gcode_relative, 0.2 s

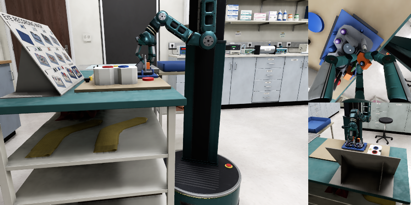R 154 -291 938, 0 -7 -100, -49 87 -6, 26, tips 0 -16 149, 21 12 151, -20 12 152. Base. Camera 1226 101 1014, -92 -30 -26, -31 95 -1

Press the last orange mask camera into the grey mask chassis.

G91 G1 X-0.1 Y-0.2 Z3.6 A0.0 B0.0 C0.0 S28.8
M100 (thumb) 0.0 -4.2 1.5
